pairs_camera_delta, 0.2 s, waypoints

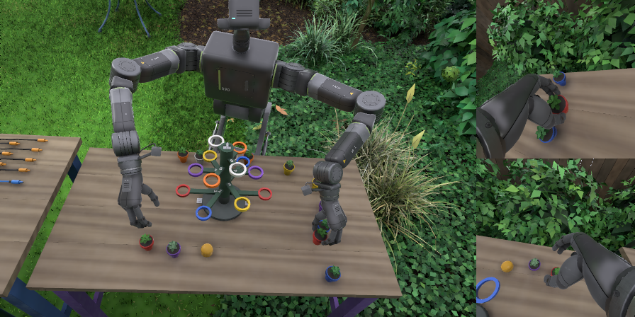R -263 165 909, 34 69 63, -23 72 -66, 58, tips 15 10 124, 24 83 125, 6 84 125, -10 40 66, -21 39 59. L 279 257 1011, -24 73 64, -52 -66 54, 40, tips 15 -18 124, 24 -73 125, 7 -74 125, -10 -40 60, -21 -39 54. Base. Camera 998, 7 -67 -74

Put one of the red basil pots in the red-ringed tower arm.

R: position x=+0 y=+0 z=+0 grip=-1 thumb thumb_x=+0 thumb_y=+0 thumb_z=+0 index index_x=+0 index_y=+0 index_z=+0 middle middle_x=+0 middle_y=+1 middle_z=+0 ring ring_x=+0 ring_y=+1 ring_z=-1 little little_x=+0 little_y=+0 little_z=+0 | L: position x=-29 y=-45 z=+10 rotation rx=-0.7 ry=+6.6 rz=+7.5 grip=-14 thumb thumb_x=+1 thumb_y=-12 thumb_z=-2 index index_x=-1 index_y=+5 index_z=-1 middle middle_x=+0 middle_y=+7 middle_z=-2 ring ring_x=+0 ring_y=-1 ring_z=-2 little little_x=+0 little_y=+0 little_z=-2
